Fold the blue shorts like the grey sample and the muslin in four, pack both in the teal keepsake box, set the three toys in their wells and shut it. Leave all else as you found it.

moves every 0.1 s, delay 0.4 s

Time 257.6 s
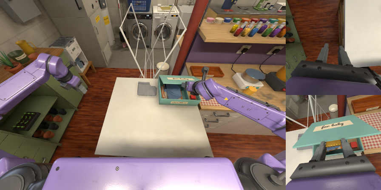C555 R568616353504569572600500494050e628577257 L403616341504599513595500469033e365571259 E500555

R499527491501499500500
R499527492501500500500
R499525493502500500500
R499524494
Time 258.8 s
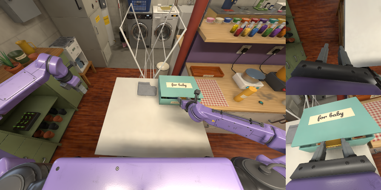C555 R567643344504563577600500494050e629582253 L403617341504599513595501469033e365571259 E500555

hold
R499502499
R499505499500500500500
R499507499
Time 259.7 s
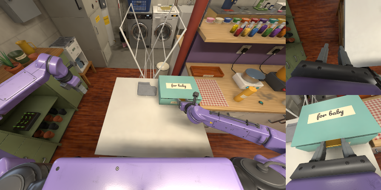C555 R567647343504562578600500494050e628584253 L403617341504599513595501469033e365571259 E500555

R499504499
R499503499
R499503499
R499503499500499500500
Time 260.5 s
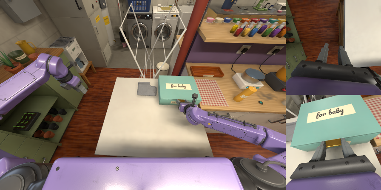C555 R567650343505562579600500494050e628585254 L403617341504599513595501469033e365571259 E500555

R499501499499499500522
R500498500
R501497500500500500500
hold
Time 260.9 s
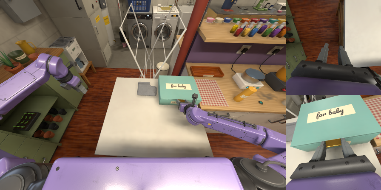C555 R567650343505561579600500494050e628585254 L403617341504599513595501469033e365571259 E500555

hold
hold
R500500496498500500500
R500499492495500500503
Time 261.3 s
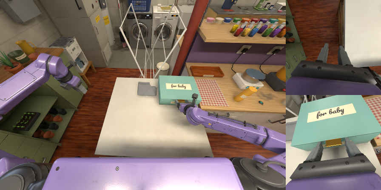C555 R567649343504562578600500495072e628585253 L403617341504599513595501469033e365571259 E500555

R500498488494500500500
R499496488493500501500
R499495488494500501500
R499494489493500500500
R498494489491500500500
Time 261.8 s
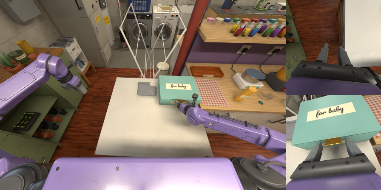C555 R567649341504565576600500495075e628583253 L403617341504599513595500469033e365571259 E500555

R498494488488500500503
R498492488486501501500
R497490488484501501500
R497488488484500501500
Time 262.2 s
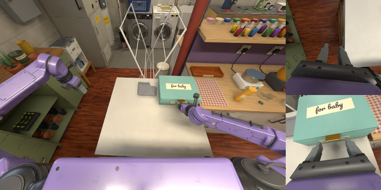C555 R567648337504570571600500495075e629581251 L403617341504599513595501469033e365571259 E500555

R497487488484500501500
R497487488485500501500
R497487488485500501500
R496486487485500501503
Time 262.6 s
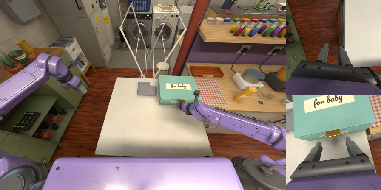C555 R566644333503583556600500494078e629579252 L403617341504599513595501469033e365571259 E500555

R496485487484500501500
R496485487484500500500
R496485487484500500500
R496485486485500501500
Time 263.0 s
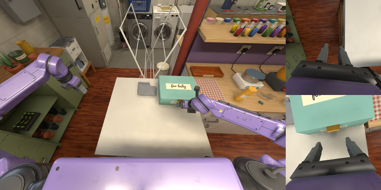C555 R565639328502591541600500494081e629578254 L403617341504599513595501469033e365571259 E500555

R495484485485500501500
R495483485485500501500
R495483486485500501500e495504514
R497488490e496504509
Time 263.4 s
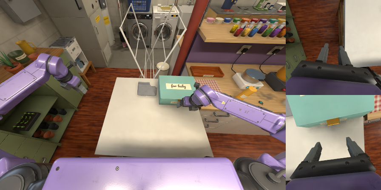C555 R563634324501597523600500494081e628578258 L403617341504599513595501469033e365571259 E500555

R498494495494500500500e498503506
hold
hold
hold
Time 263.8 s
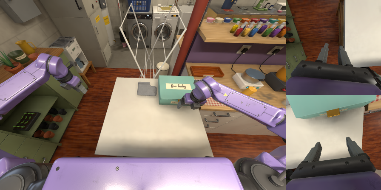C555 R562629319500600508600500494081e627578261 L403617341504599513595501469033e365571259 E500555

hold
hold
hold
hold
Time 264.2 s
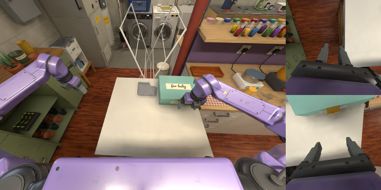C555 R562628319500600505600500494081e626579263 L403617341504599513595501469033e365571259 E500555

hold
hold
hold
hold
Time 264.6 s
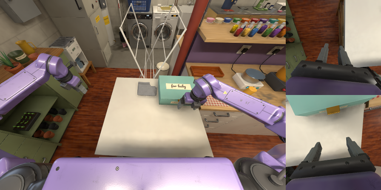C555 R562628319500600505600500494081e626579263 L403617341504599513595500469033e365571259 E500555

hold
hold
hold
hold
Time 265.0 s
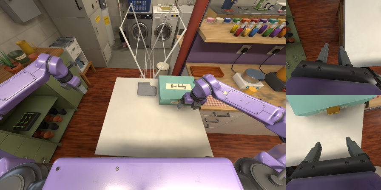C555 R562628319500600505600500494081e626579263 L403617341504599513595501469033e365571259 E500555

done
